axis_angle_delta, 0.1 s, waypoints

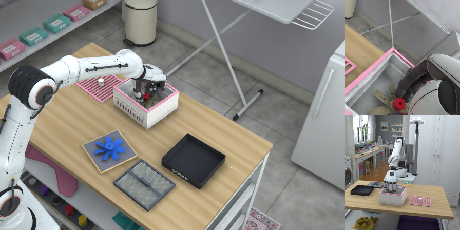R 757 140 68, -2 0 -100, 98 19 -1, 30, tips 21 41 177, 33 92 178, 9 92 178, -14 56 92, -31 57 83. Base. Camera -117 -863 1318, 50 49 -71, 73 -68 6

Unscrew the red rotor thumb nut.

position: 0.2 0.2 0.1; rotation: -0.01 -0.04 -1.00 25.9; gripper: 2.9; thumb: -0.1 0.0 0.0; index: 0.0 0.0 0.1; middle: 0.0 0.0 0.0; ring: 0.0 0.0 0.0; little: 0.1 -0.1 0.1
base: 0.0 0.0 0.0
